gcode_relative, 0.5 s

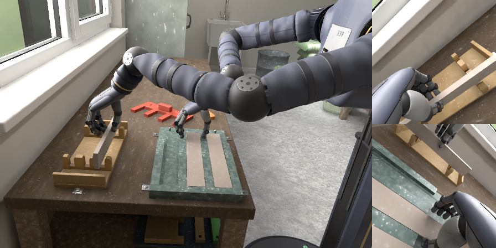R 482 -12 891, 0 0 -100, 100 7 0, 54, tips 15 14 124, 21 83 126, 4 84 125, -12 83 121, -28 86 110. L 724 94 942, -9 -2 -100, -100 -2 9, 7, tips 18 -37 124, 24 -59 123, 5 -58 122, -12 -70 122, -28 -71 109. Base. Camera 484 848 1325, 3 -91 -42, -100 -6 6

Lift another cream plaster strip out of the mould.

T1 G91 G1 X0.2 Y-0.4 Z-10.6 A0.0 B0.0 C0.0 S56.9
T1 M100 (thumb) -0.8 -8.8 -0.1
T1 M100 (index) 0.3 1.4 0.0
T1 M100 (middle) 0.0 -1.7 0.0
T2 G91 G1 X0.6 Y-0.4 Z-25.8 A0.0 B0.0 C0.0 S0.0
